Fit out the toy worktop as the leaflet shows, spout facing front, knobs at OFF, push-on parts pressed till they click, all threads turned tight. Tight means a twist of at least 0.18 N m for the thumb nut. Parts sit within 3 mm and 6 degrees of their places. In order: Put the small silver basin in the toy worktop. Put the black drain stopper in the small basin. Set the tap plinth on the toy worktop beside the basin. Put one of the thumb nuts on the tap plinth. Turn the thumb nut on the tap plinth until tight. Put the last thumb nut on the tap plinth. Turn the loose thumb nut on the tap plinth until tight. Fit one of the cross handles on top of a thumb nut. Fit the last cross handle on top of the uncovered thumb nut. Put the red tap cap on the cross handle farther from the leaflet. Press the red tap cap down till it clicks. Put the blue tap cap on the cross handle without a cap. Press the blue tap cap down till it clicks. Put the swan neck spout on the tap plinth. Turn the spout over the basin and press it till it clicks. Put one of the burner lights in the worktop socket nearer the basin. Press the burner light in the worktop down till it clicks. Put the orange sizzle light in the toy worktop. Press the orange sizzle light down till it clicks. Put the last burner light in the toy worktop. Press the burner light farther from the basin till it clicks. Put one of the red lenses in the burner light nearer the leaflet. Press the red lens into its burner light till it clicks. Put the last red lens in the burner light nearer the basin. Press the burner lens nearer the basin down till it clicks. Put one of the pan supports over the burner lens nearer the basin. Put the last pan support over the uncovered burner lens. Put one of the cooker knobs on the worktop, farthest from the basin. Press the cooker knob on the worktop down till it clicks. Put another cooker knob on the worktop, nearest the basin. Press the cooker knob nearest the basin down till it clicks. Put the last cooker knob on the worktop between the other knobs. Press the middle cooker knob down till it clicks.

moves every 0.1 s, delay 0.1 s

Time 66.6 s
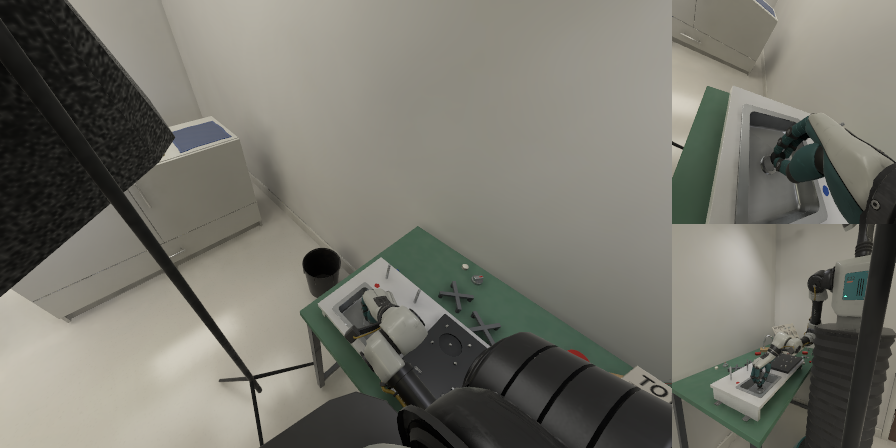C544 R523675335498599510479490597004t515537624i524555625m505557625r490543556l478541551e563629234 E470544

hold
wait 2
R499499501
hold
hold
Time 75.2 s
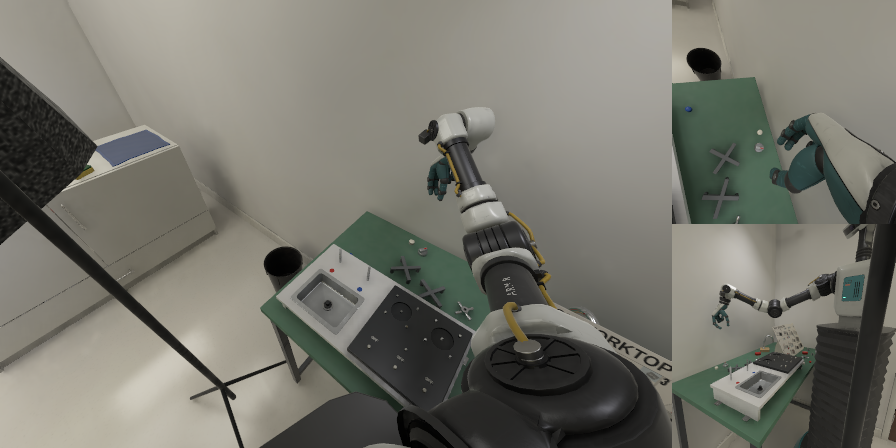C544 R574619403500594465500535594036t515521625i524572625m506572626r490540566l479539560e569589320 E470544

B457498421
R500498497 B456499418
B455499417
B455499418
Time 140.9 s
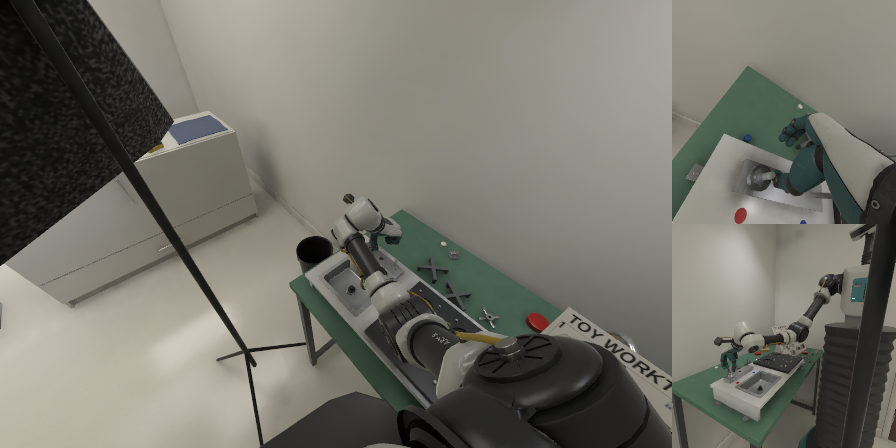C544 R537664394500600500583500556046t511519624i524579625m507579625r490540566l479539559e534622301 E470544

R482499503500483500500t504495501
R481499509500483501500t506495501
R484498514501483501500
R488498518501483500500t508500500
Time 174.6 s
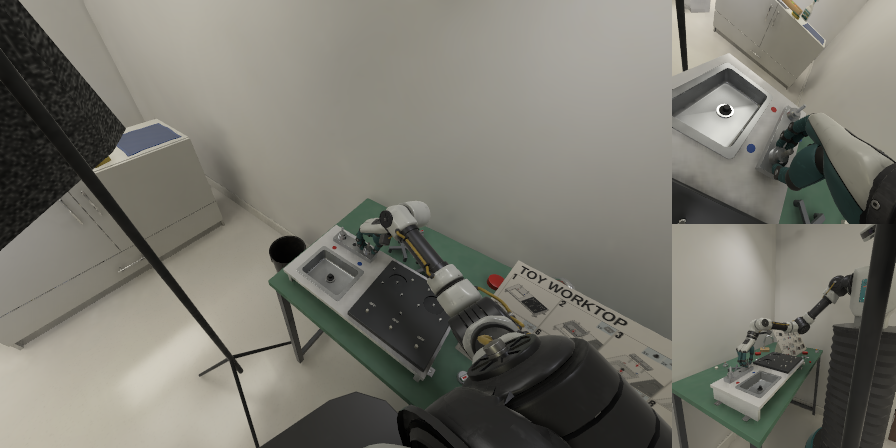C544 R526665389498600499434500575024t514528624i524566625m506566625r490543556l478542551e564620294 E470544

R499499499499554500500
R500499499499557499500
R500499500499560498500
R500499500499562498500
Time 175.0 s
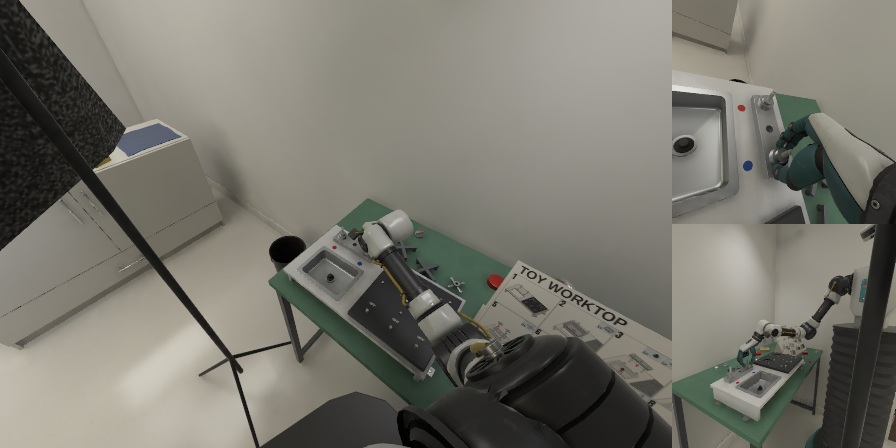C544 R526665389497600499499501600024t514528624i524566625m506566625r490543556l478542551e550627289 E470544

R500499500498563498500
R500499500498563499500
R500499500498563499500
R500499499498562498500t503514496
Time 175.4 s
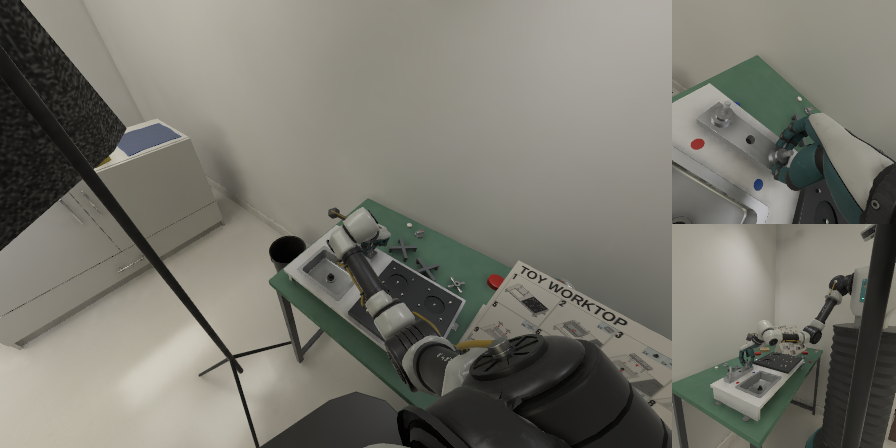C544 R527665389497600499574503567024t514527624i524566625m506565624r490543556l478542551e530624297 E470544

R500499499498557498500
R500498499499550499500
R501498499499544499500
R501498499499529500500
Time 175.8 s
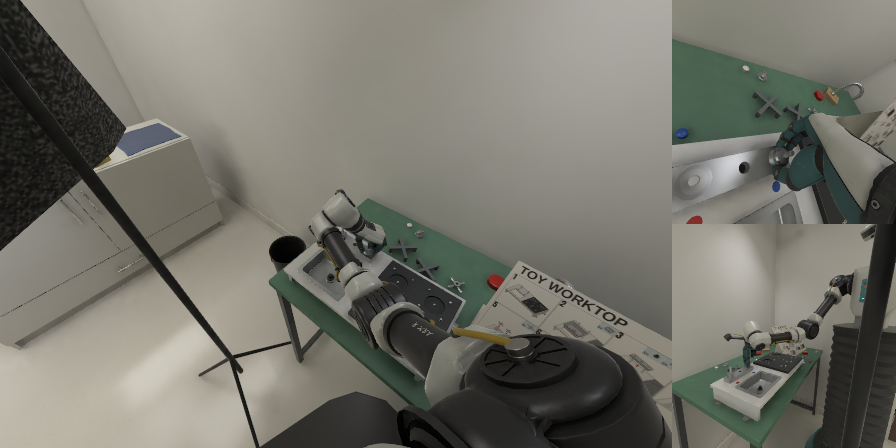C544 R526665389498600499600502501024t514527624i523565625m506565624r490543556l478542551e518611311 E470544

hold
hold
hold
Rt502508498i500497499m500498499
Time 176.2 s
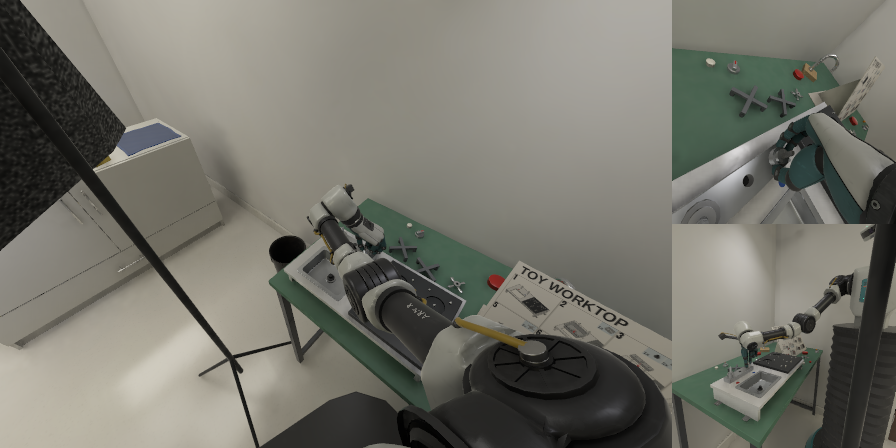C544 R526665389498600499599502483024t514527624i523565625m506565624r490543556l478542551e517607314 E470544

Rt499500500i500500501m500500501
Rt500498500i500502500m500502500
Rt500496500i500504500m500504500
Rt501490500i500511500m500511500r500499502l500499501
Rt502488499i500512500m500512500r500499504l500500503
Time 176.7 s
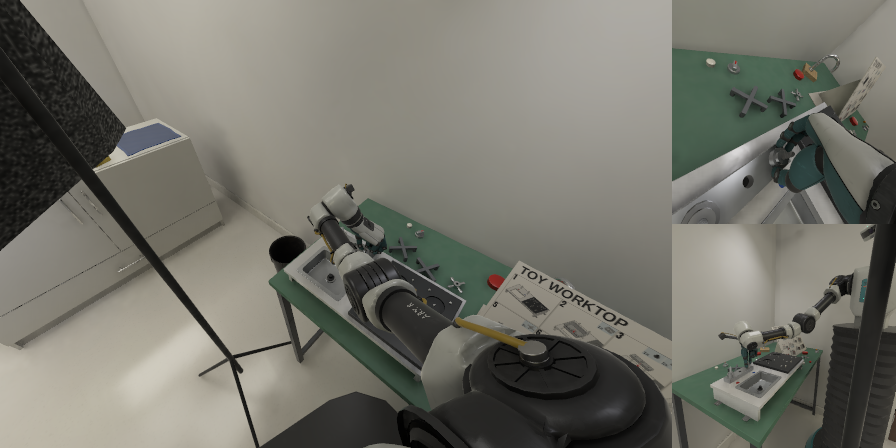C544 R527665389498600499599502483034t513522624i524570625m506570625r490542557l478542551e517607314 E470544

Rt501492500l500499503
R499498498t501497500m501504500r500499506l501497504
Rr500499505l501498505
Rr500499505
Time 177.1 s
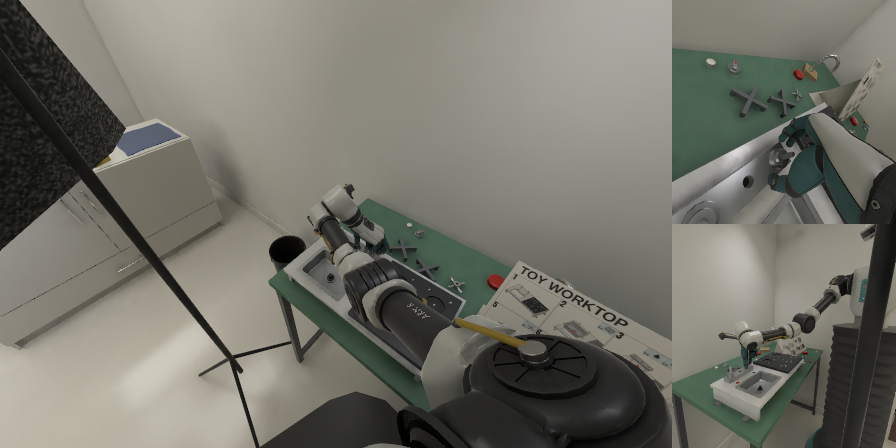C544 R527665389497600499599502483051t515514624i524579625m506579625r490541563l478539556e517607314 E470544

R504498499500500499500r500500502
R512499501501500498500r500500502l500500502
R517499505502496498500
R517499509501489498500
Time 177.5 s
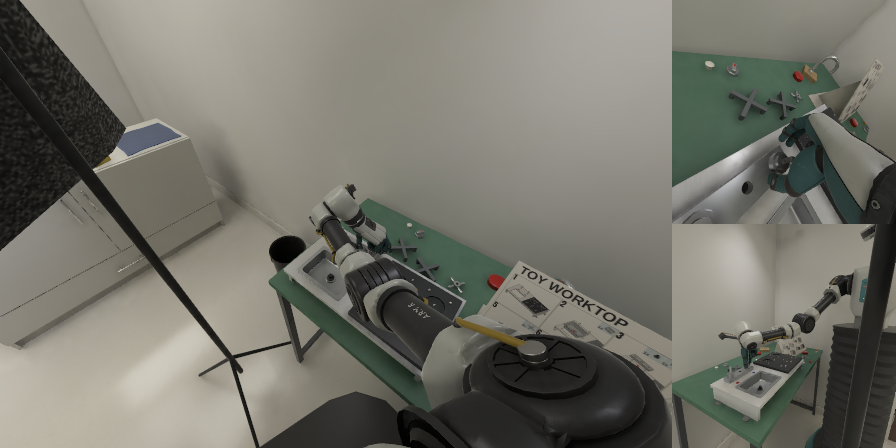C544 R530665390499600500599501484052t515512624i524579625m507579625r490541566l478539559e519608314 E470544

R515498509501484499500t500502500
R516497507500481499500
R516498502500481500500t500507500
R514498496500480500500t498508500
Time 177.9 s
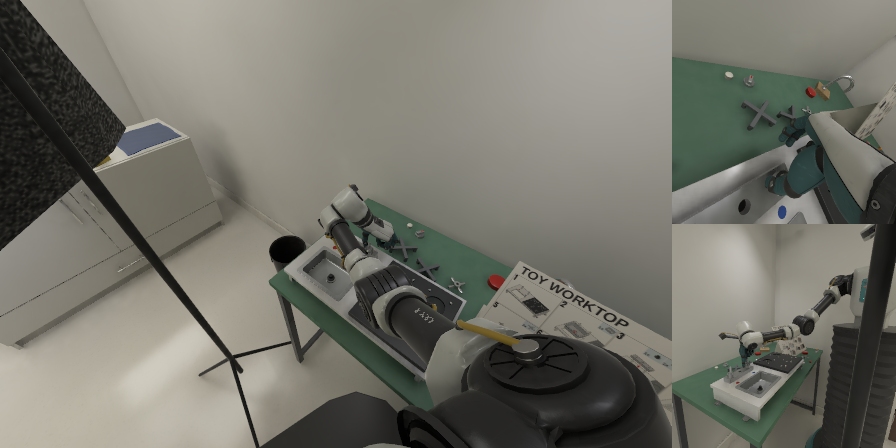C544 R536665393500600500600500507055t519510625i524579625m507579625r490541566l478539560e524612311 E470544

R510499491500480500500t496508499
R504499486500480499500t492506499
R496499486500480500500t491501499
R489499488500480500500t492498500
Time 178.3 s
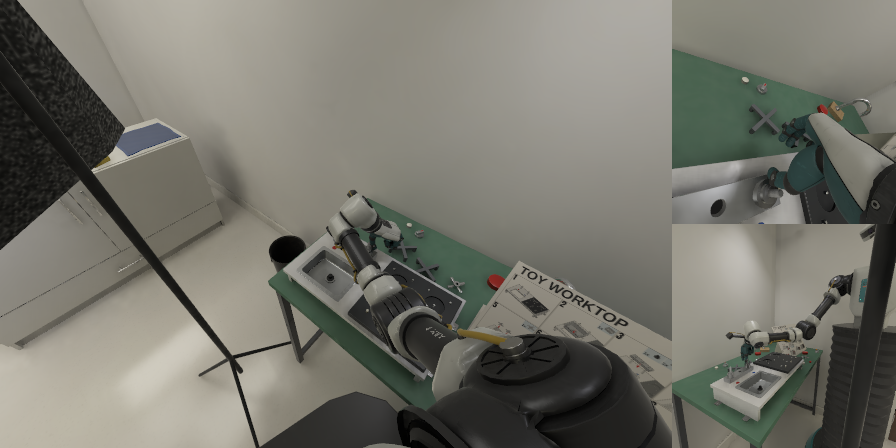C544 R538665390500600500595500532043t516522623i524579625m507579625r490541566l478539560e531620302 E470544

R484499493500480500500t495494501
R481499499500480500500t498494501
R480499504500480500500t501492501
R481499510500480500500t504492501
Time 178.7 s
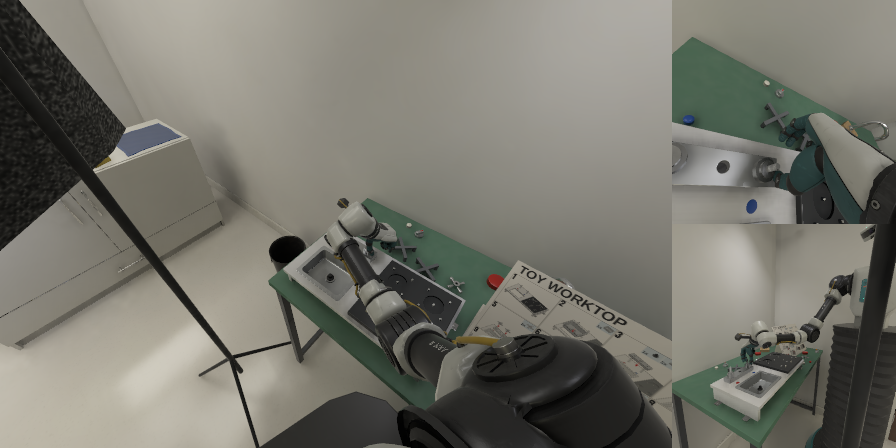C544 R532665390500600500583500556047t507518624i524579625m507579625r490541566l478539560e532624298 E470544

R484499515501481500500t507494501
R489498519501481500500t509497501
R495498520501481500500t509502500
R501497519500481500500t508505500
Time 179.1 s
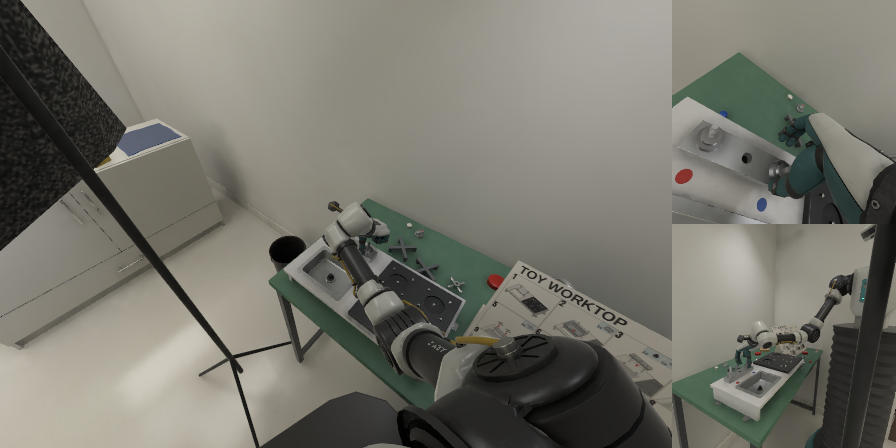C544 R528665396500600500565500576058t514507624i524579625m507579625r490541566l478539560e532623299 E470544

R507498515500481500500t505508500
R511497509501481500500t501509500
R512498502501481500500t498508500
R511498495500481500500t495505500
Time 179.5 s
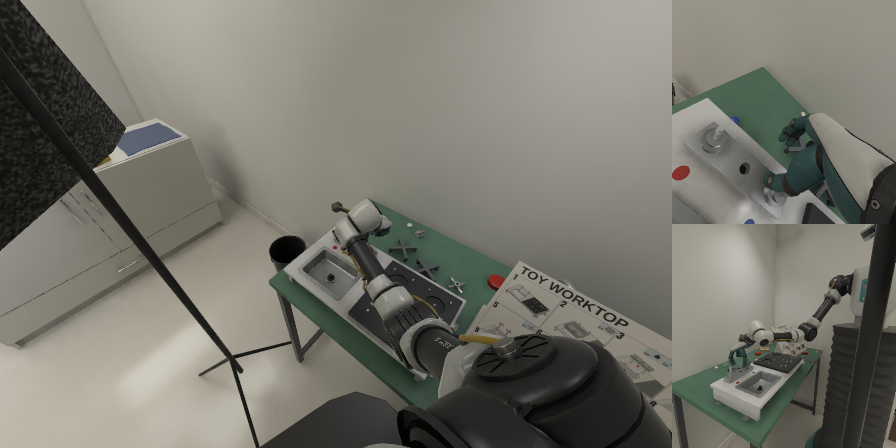C544 R530665400500600500544500590048t523516624i524579625m507579625r490541566l478539560e538623299 E470544

R508499490500480500500t493501500
R504499485500480500500t491497500
R497500482500480500500t492493500
R491500482500481500500t494489500
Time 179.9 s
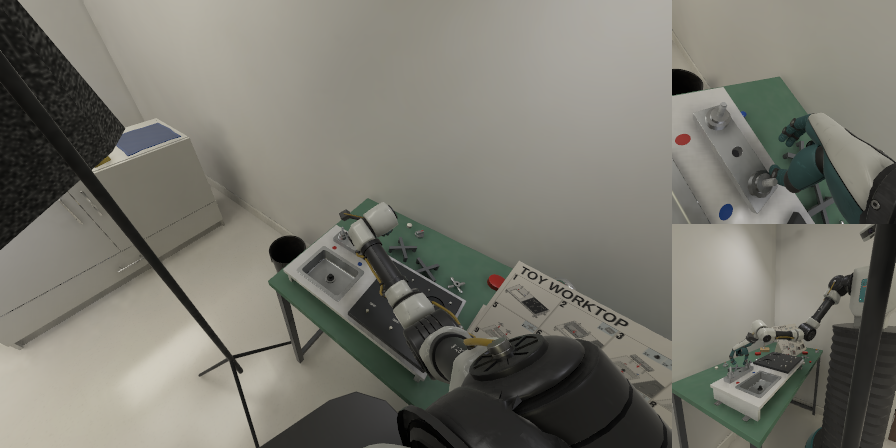C544 R532665396500600500520500598040t514525623i524579625m507579625r490541566l478539560e547625294 E470544

R484499485500481500500t498487501
R480500489500481500500t501487501
R477499496500480501500t505491501
R477499502500480501500t507496501
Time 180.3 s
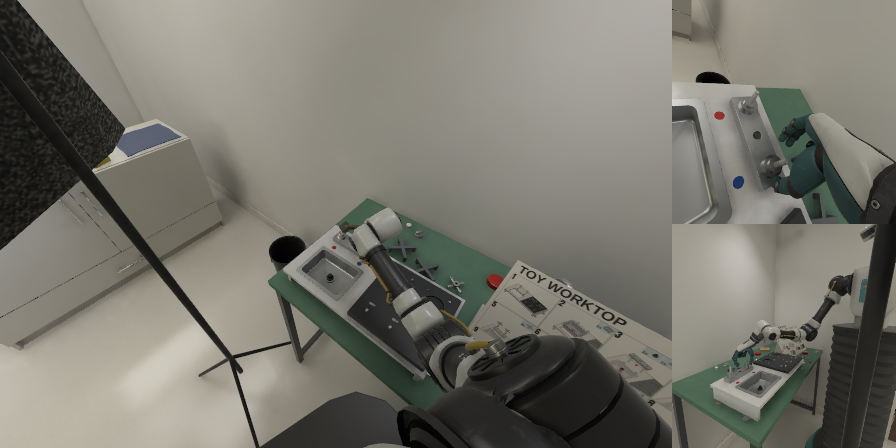C544 R525665393500600501494499600055t510509624i524579625m507579625r490541566l478539560e549626292 E470544

R481498508500481500500t506500500
R486498511500482500500t505503500
R492498513500481500500t502506500
R498498513500481500500t500507500
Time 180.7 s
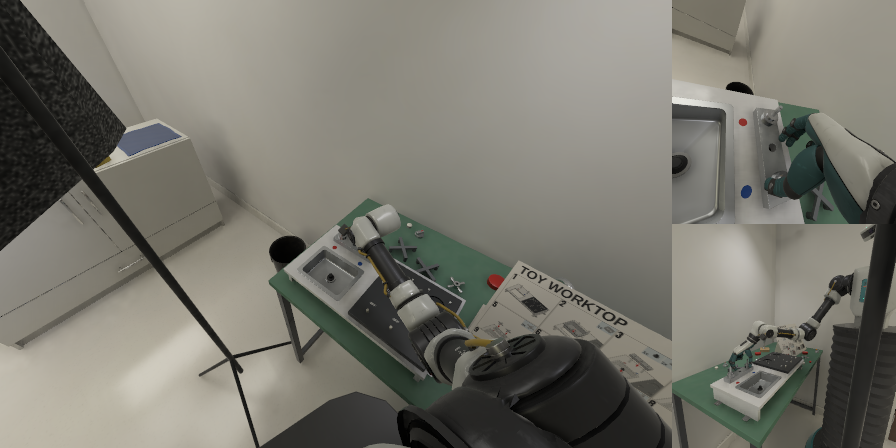C544 R519665397500600500469500595058t519506624i524579625m507579625r490541566l478539560e548624297 E470544

R504498511500481500500t497509500
R509498507500481500500t494509500
R513499501500480499500t490506500
R514499494500480499500t489501500
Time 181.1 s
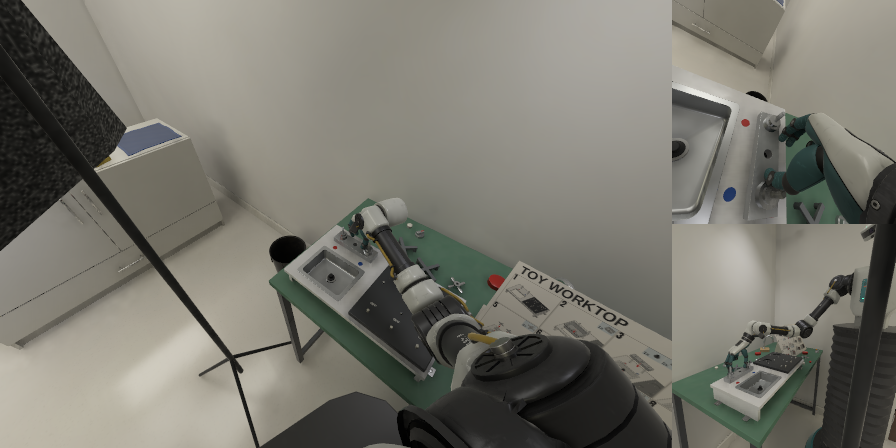C544 R521665400500600500446500584044t520520624i524579625m507579625r490541566l478539560e551619302 E470544

R512500487500480500500t491496500
R508500481500480500500t494493500
R502499478500481500500t498491500
R496499477500481500500t501491501
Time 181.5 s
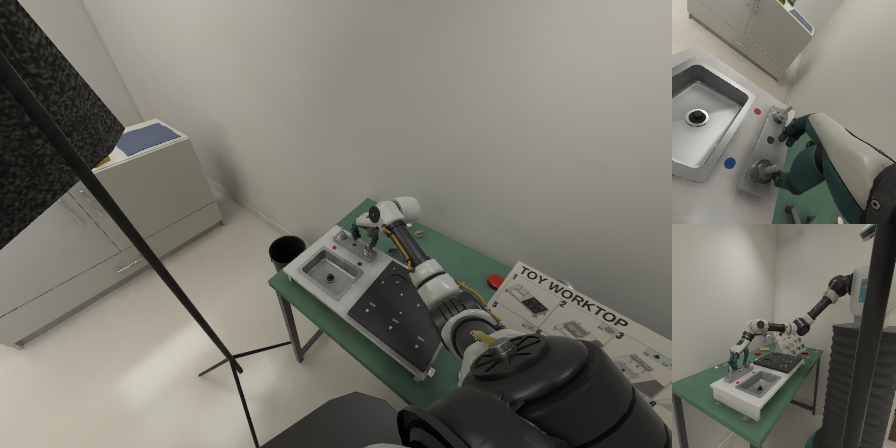C544 R524665395500600500426500567047t508517624i524579625m507579625r490541566l478539560e558617301 E470544

R489498480500481500500t504494501
R484499483499481500500t507496501
R482499488499481500500t509500501
R481499493499481500500t509504500
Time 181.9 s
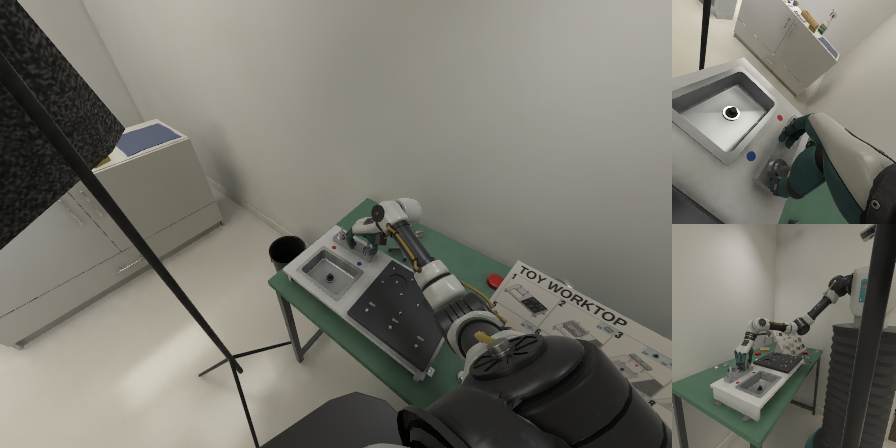C544 R519666389500600500411500546058t512506624i524579625m507579625r490541566l478539560e558617302 E470544

R482498500500481500500t506508500
R485498506500481500500t503510500
R491498510500481500500t499511500
R497498512500481500500t495510500
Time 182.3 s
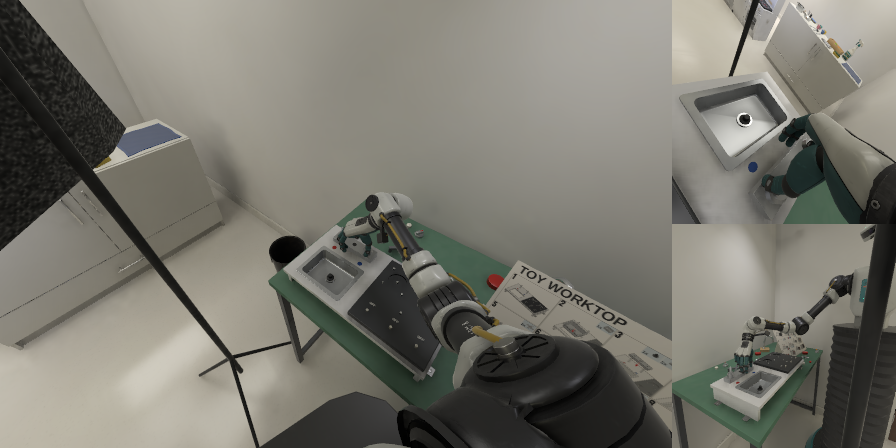C544 R514666390500600500402500522051t525513624i524579625m507579625r490541566l478539560e550614309 E470544

R505498511501481500500t491506500
R511498507500480500500t490500500
R516499501500480500500t491496500
R518498494500481499500t493493500
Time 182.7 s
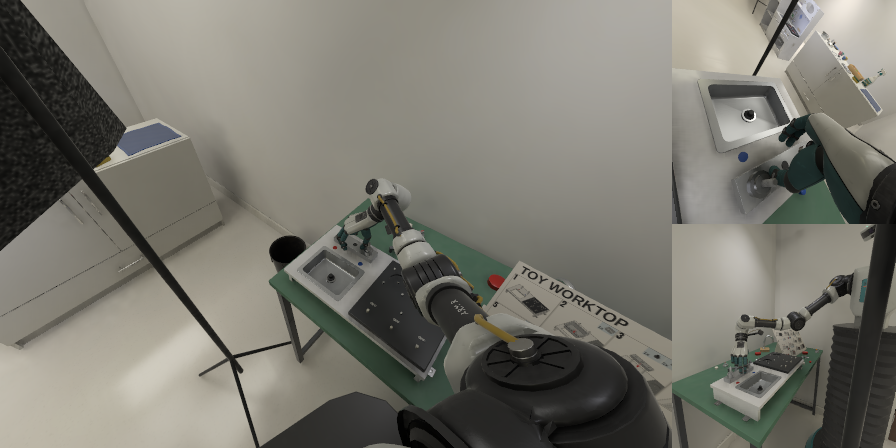C544 R517666392499600500400499496041t514523624i524579625m507579625r490541566l478539560e544604318 E470544

R521498489500485499500t496491500
R525498487500492499500t500490500
R523498489t503491501
R514498493500500500500t504496501
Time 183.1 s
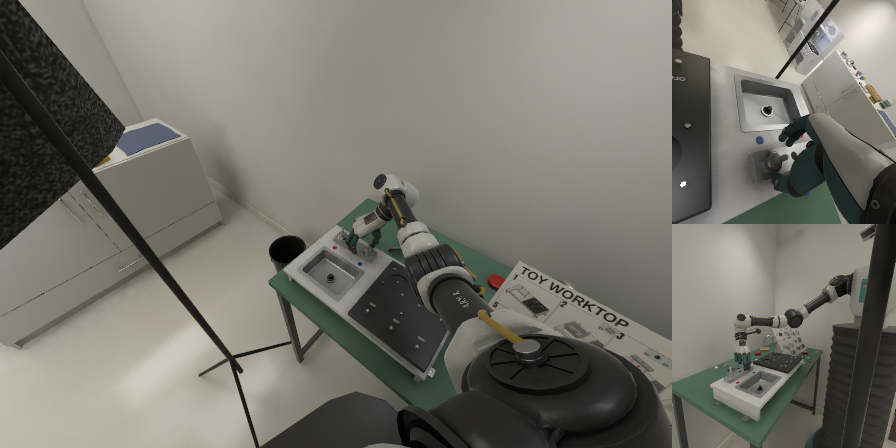C544 R525666389500600500402500482051t511513624i524579625m507579625r490541566l478539560e548604318 E470544

Rt504500500
Rt503502500
Rt502502500
hold
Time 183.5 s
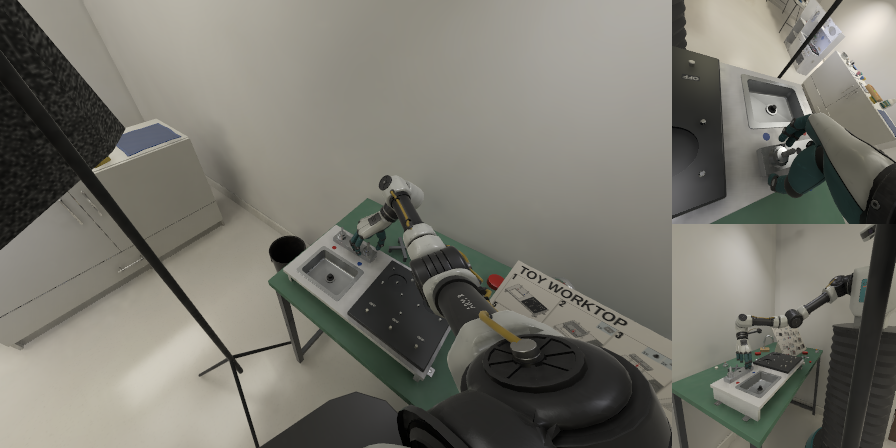C544 R526666389500600500402500482051t515514624i524579625m507579625r490541566l478539560e548603318 E470544

hold
hold
R500497497
hold
R500498498
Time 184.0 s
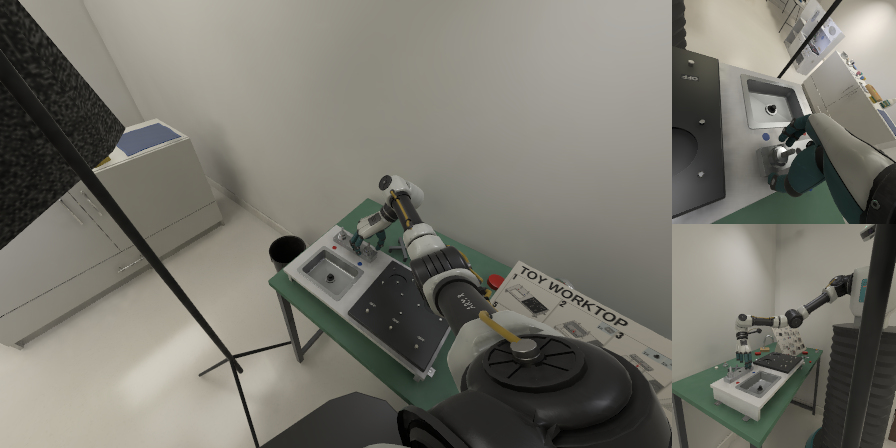C544 R526665389500600500402500482050t515514624i524579625m507579625r490541566l478539560e548604318 E470544

hold
hold
Rt500505500i500495500m500496500
hold
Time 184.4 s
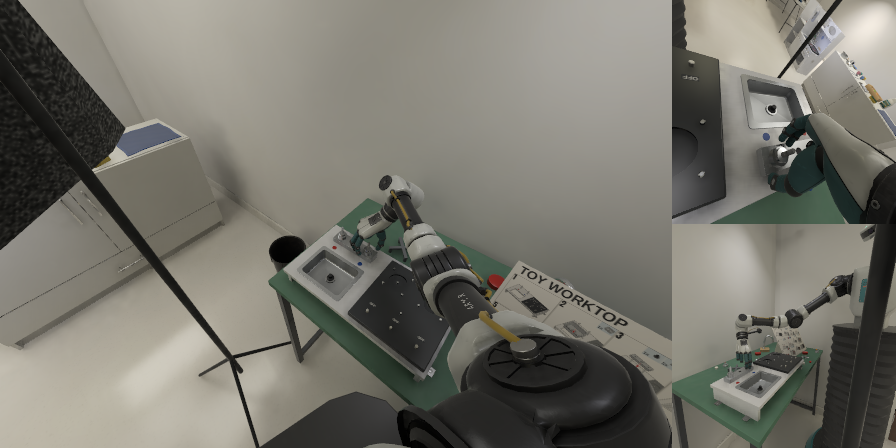C544 R526666389500600500402500482050t515514624i524579625m507579625r490541566l478539560e548604318 E470544

Ri500495500m500496500
Rt500504500i500496500m500496500
Rt500504500i500496500m500496500
Rt500504500i500496500m500496500
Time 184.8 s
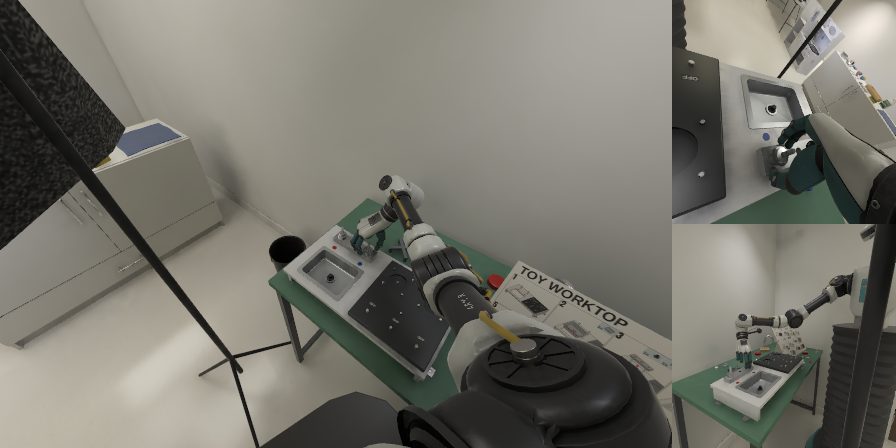C544 R526666389500600500402500482039t515520624i524573625m507573625r490541566l478539560e548604318 E470544

Rt500504500i500496500m500496500
Rt500504500i500496500m500496500
Rt500504500i500496500m500496500
Rt500504500i500496500m500496500
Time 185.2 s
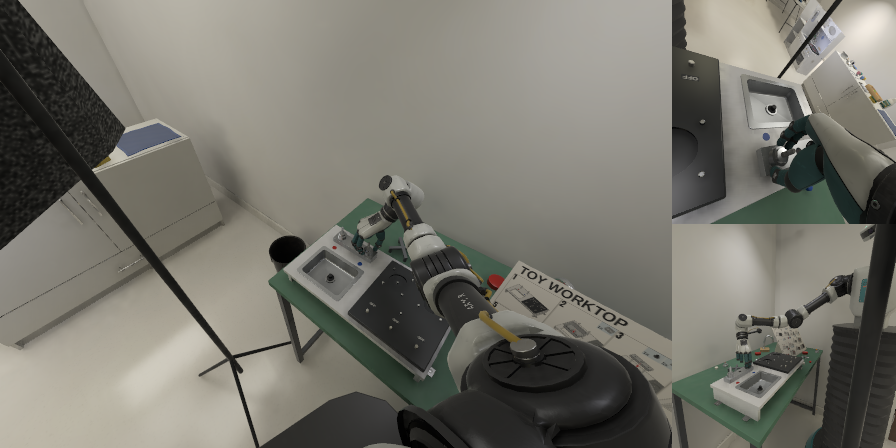C544 R526666389500600500402500482029t515524624i524568625m507568625r490541566l478539560e548604318 E470544

Rt500504500i500501500m500496500
Rt500506498i500497499m500498499
Rt501519494i499491497m499492497r500500497l501501498
Rt503530489i498484495m499487494
R500497498500502500500t502523493i498488497m499489496r500500497l501501497
R500497498500512500500i498488497m500489496r500500497l501500497
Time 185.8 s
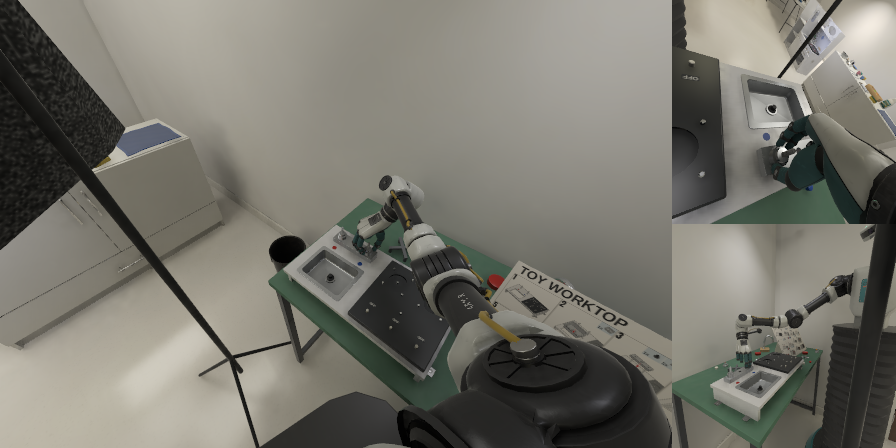C544 R526666389500600500402500482023t515528624i524566625m506566625r490541564l479540558e549604318 E470544

R500497498500524500500r500500497
R499497498501532500500t502524492m500488496r500500497l500500498
R499497498501534500500i498488496m499488495r500500497l500500498
R499497498500534500500t503526491i498487496m499487495l500500498
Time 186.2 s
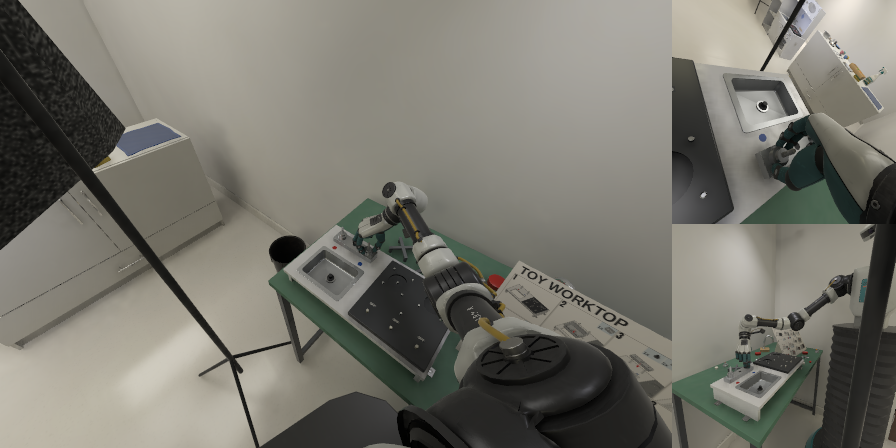C544 R526666388500600500401500514023t515528624i524566625m506566625r490541561l479540555e559612308 E470544

R499497499500534500500r500501497l500501498
R499497499500534500500l500501498
R499497499501534500500t504526490r500501498l500501498
R499497499500533501500
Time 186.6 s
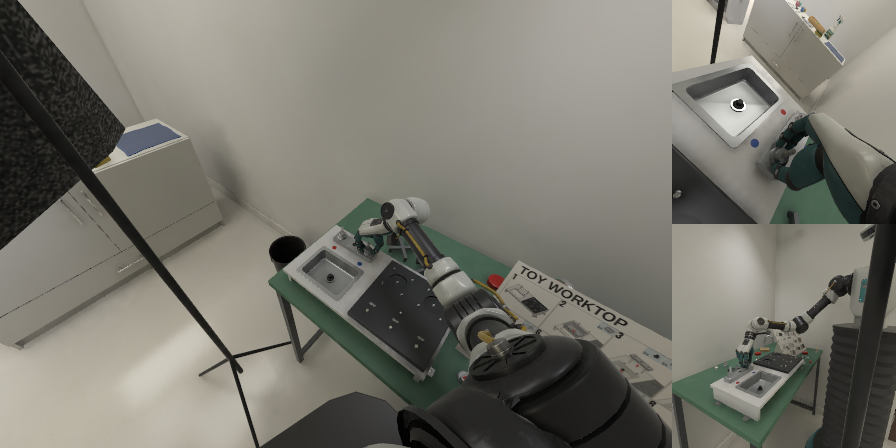C544 R526666388500600500417500556023t514528624i524565625m506566625r490541557l478541552e565617298 E470544

R499497499500534501500t505528489i498487496m500486494r500501499l500501499
R499497499500534500500t506531488i497485495m500484493
R499497499500534499500t507532487r499501499
R500497500500534499500i497485495m499483492r499501499
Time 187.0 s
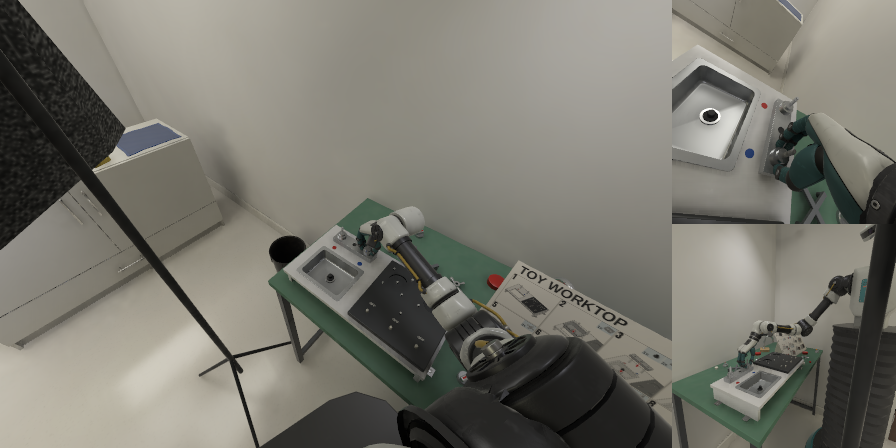C544 R526666388500600500449500586023t511528624i524564625m507567625r490542556l478542551e561623291 E470544

R501497500500533500500t511532487
R501497500501526500500
R500498499500494500500t514533486i497487495m498482492
hold
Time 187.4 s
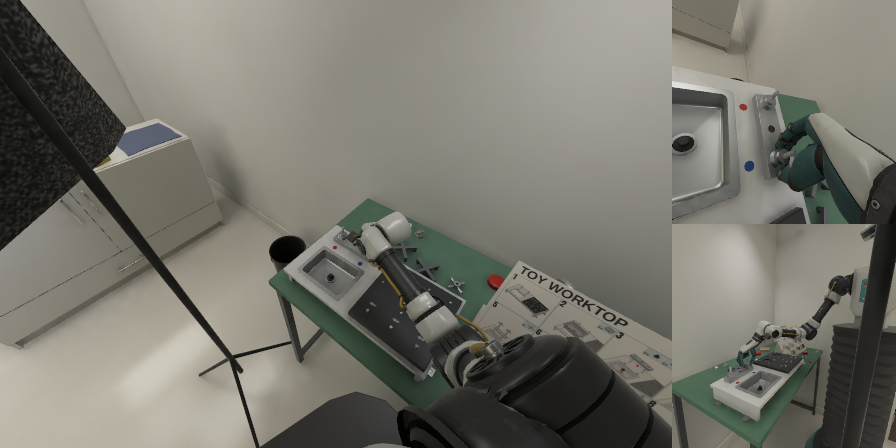C544 R526666389499600500483500599021t507529623i525563625m507566625r490543556l478542551e557626289 E470544

Rt517533486
hold
Ri496484495
Rt510523492i497489496m500488495
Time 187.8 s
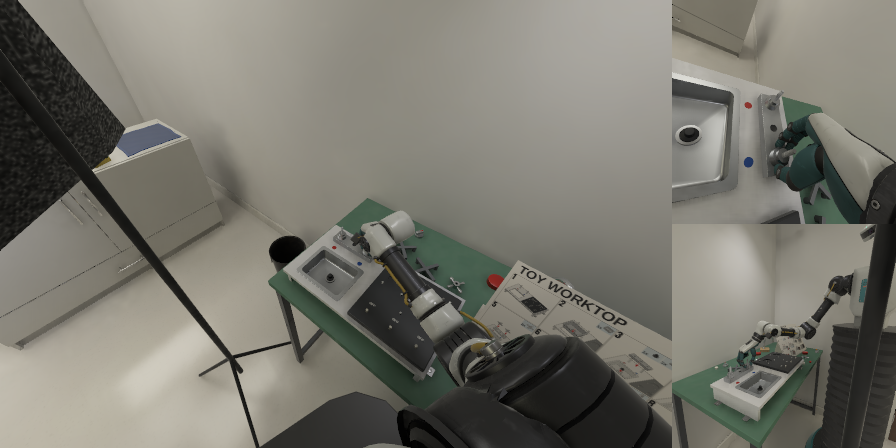C544 R526666388499600500469500595022t511529624i525564625m506566625r490543556l478542551e558625290 E470544

Rt503507499i499497499m500496499
R499497499t500499500i500501500m500501500
Rt500497500i500504500m500503500
Rt501494500i500506500m500505500r500500501
